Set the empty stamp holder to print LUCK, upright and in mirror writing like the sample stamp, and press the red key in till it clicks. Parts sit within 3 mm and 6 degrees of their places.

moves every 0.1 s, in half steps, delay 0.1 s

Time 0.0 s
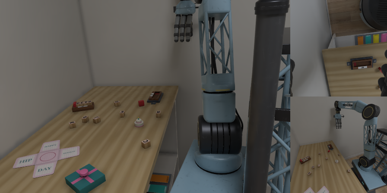C521 R553545586500600499461499408152t500408676i530590678m500590678r470590678e557491471

hold
B495500500
B483500500
B467500500
B453500500
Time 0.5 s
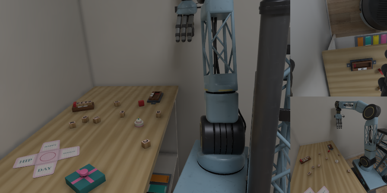C521 R558545583501600499461500408152t500408676i530590678m500590678r470590678e563491469

B445500500
B443500500
B448500500
B459500500
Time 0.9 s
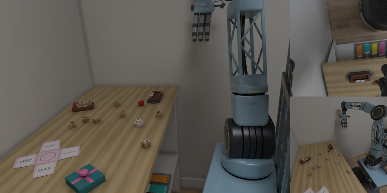C521 R580545574500600499460500408152t500408676i530590678m500590678r470590678e584491460

B474500500
hold
hold
hold
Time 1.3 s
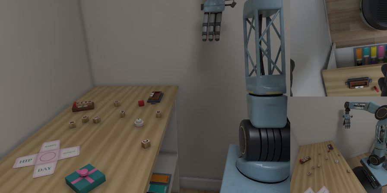C521 R585545572500600499461500408152t500408676i530590678m500590678r470590678e590491457

hold
hold
Ri500504498r500504498
Ri500515493r500515493
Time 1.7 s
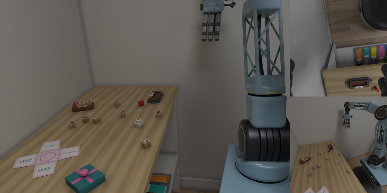C521 R585545572500600499460500408152t500408676i530591678m500590678r470591678e590491457

Ri500522489r500522489
Ri500523487r500523487
Ri500517488r500517488
Ri500511492r500511492
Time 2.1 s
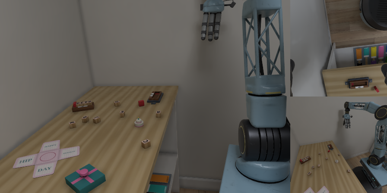C521 R585545572500600499460500408152t500407676i530613667m500590678r470613667e590491457

Ri500509492r500509492
Ri500507494r500507494
hold
B500500503
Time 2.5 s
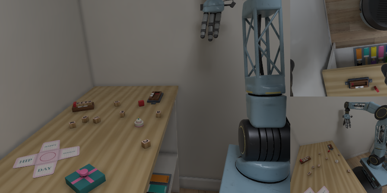C521 R585545572500600499460500408152t500407676i530624658m500590678r470624658e590491457

B500500510
B500500520
R497500499 B500500529
B500500538
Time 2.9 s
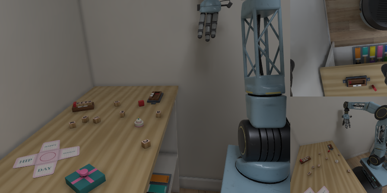C521 R578545571500600499465499406152t500407676i530625657m500590678r470625657e588491457

R497500499 B500500546
B500500553
R497500499 B500500559
B500500566
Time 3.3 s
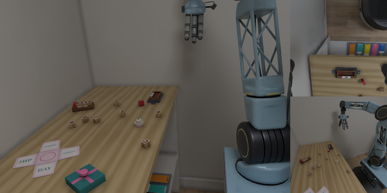C521 R555545566500600499479499402152t500407676i530625657m500590678r470625657e581491454

B500500571
B500500576
B500500579
B500500581
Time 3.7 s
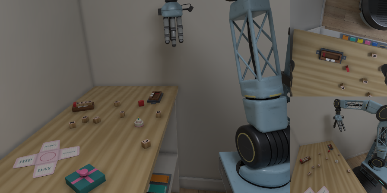C521 R524545553500600499500499400152t500407676i530625657m500590678r470625657e573491449

B500500582
B500500583
B500500582
B500500580
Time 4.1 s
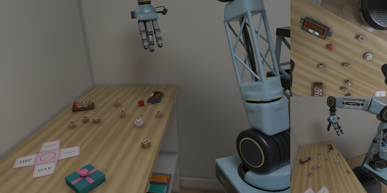C521 R493545531501600500523499403152t500407676i530625657m500590678r470625657e566491442

B500500577
B500500573
B500500568
B500500563
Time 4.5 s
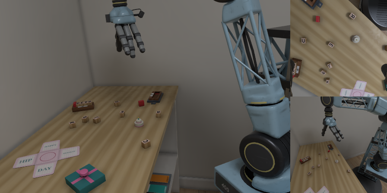C521 R474545509501600500541500409152t500407676i530625657m500590678r470625657e562491436

B500500556
B500500549
B500500541
R501500502 B500500533
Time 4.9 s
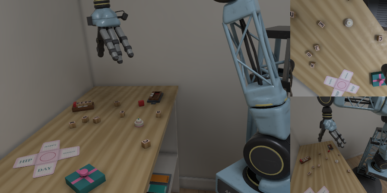C521 R460545488501600500555500416152t500407676i530625657m500590678r470625657e559491430

B500500524
B500500515
R501498502
hold
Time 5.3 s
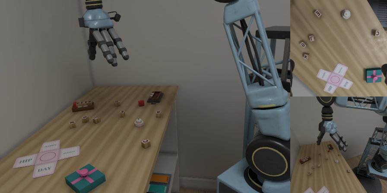C521 R456545480501600500560500420152t500407676i530625657m500590678r470625657e558491426

R501500502
hold
hold
R500502500500502500500
R496512501500508500500t500504500m500497500
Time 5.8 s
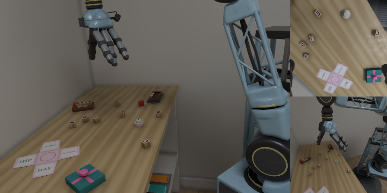C521 R456546480501600500559500419152t500407676i530625657m500590678r470625657e558491427

R493528503500516500500t500507500m500493500
R483554507500532500500t500510500m500490500
R476580510498550501500t500511500m500489500
R467604515497564499500t500510499m500489499
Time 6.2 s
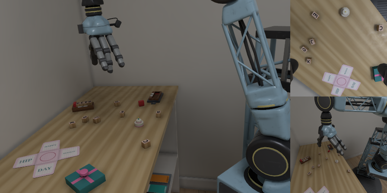C521 R453556481501600500540499408139t500417676i530625657m500580679r470625657e555492428

R464616517497572499500t500508499m500489499
R460620518498574501500t500506499m500490499
R460620518499576503500t500506500m500490500
R455618522499576503500t500507500m500489500
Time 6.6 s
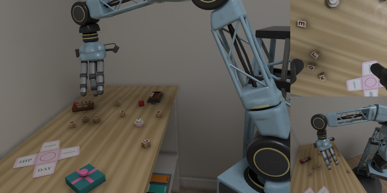C521 R445580485501600498489498401118t500426676i530625657m500567678r470625657e546495432

R449614523499576503500t500508500m500488500
R436600528499576503500t500509500m500488500
R421580534499574503500t500509500m500488500
R401546544499574503500t500509500m500488500
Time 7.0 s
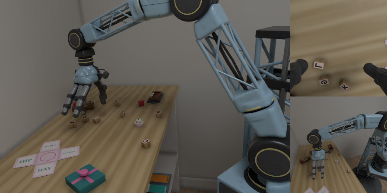C521 R433601491499600497439497421095t500435676i530625657m500553678r470625657e531503437

R390520549500574504500t500509500m500488500
R401510544500564504500t500509500m500488500
R423512533501550504500t500509500m500488500
R451514522501534502500t500509500m500488500
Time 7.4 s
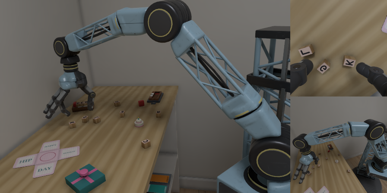C521 R413605500497600498410496456072t500444676i530625657m500539678r470625657e514517442

R471512509501520502500t500510500m500495500
R490508506501510502500t500511500m500496500
Rt500512500m500498500
Rt500512500
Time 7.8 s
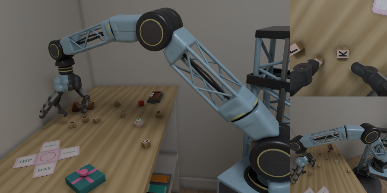C521 R410607501496600498406496466054t500455676i530625657m500532678r470625657e510520443

Rt500512500
Rt500504499i500498501m500492499r500498501
Rt500501500i500499500m500499501r500499500
R500500500t500502500i500501500r500501500
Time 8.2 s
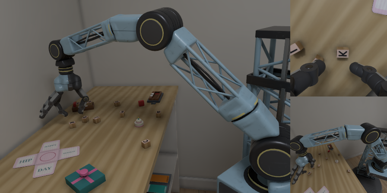C521 R410607501496600498406496465041t500464676i530623658m500528677r470623658e511520443

R499506496t500505499i500501500m500497499r500501500
R497512493500498500500t500504500i500501499m500502500r500501500
R495520487
R494526485500498500500
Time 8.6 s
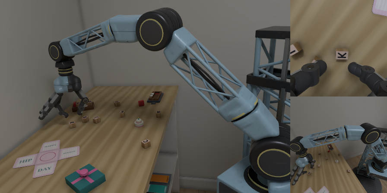C521 R409609500496600498407496465038t500467676i530623659m500529678r470625657e510520443

R496534489i500502498
R497538493i500503497
R499530498i500503497
R499520498
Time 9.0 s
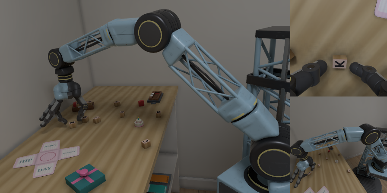C521 R408616498496600498407496464040t500467676i530620661m500530678r470625657e509521442

Ri500503497
R500504500i500506494
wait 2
R500500500t500501500m500498500
R502502499t500505500m500495500
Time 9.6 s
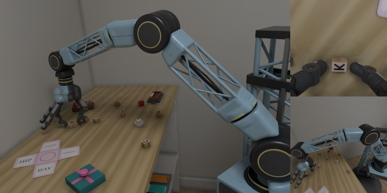C521 R408617498496600498407496464040t500467676i530619662m500530678r470625657e508521442

Ri500506495
Rt500505500m500495500
Rt500505500m500495500
Rt500505500m500495500
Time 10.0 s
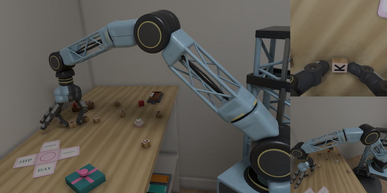C521 R408618498496600498407496464030t500472676i530623659m500525678r470625657e508521442

Rt500505500m500495500
Rt500501500m500498499
Rt500503498i500498501m500493497r500498501
Rt500507497i500494505m500488495r500494505
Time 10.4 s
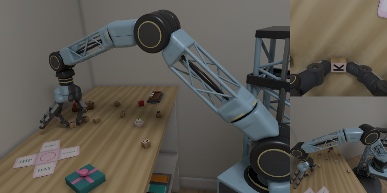C521 R408618498496600498407496464025t500474676i530624658m500523678r470624658e509521442

R500498500t500508497i500492507m500487495r500492506
R500484500i500492506r500492506
R503466501i500492506m500488496r500492506
R517440510500506500500i500492506r500492505
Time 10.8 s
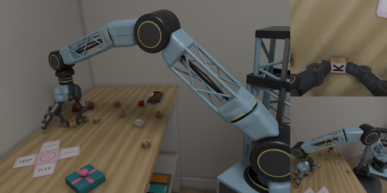C521 R408616498496600498407496464023t500475675i530616665m500521677r470616664e509521442

R538426524500512500500i500492505r500492505
R572430544500516500500i500492505r500492505
R597446560500518500500i500493504r500492505
R615466572500522500500i500492504r500492505
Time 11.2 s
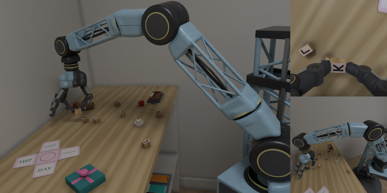C521 R421602506495600499404495474023t500475675i530606671m500521677r470606671e519513442

R619478575498522501500i500493504r500492504
R621490574499522498500i500493503r500492504
R621496576499520498500i500494503r500494503
R618500573499520498500
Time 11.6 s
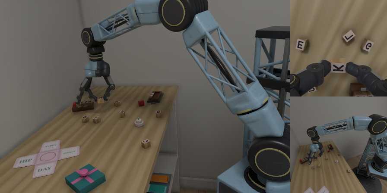C521 R446599521495600499401495489023t500475675i530597675m500521677r470597675e531506444

R619500575500522500500
R621500574500522500500
R621498574502522499500
R621502574501520497500
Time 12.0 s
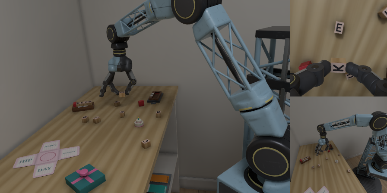C521 R467599535494600500400494502023t500475675i530595676m500521677r470595676e539502445

R619504575499520498500
R619508575499522498500
R616512574502522499500e532500530
R597520560502518499500
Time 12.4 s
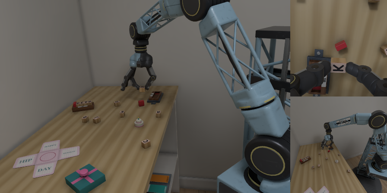C521 R492600550495600501402495518023t500475675i530595676m500521677r470595676e546501449

R577526547500514500500
R544528528499508498500
R520524513501506497500
R506514504
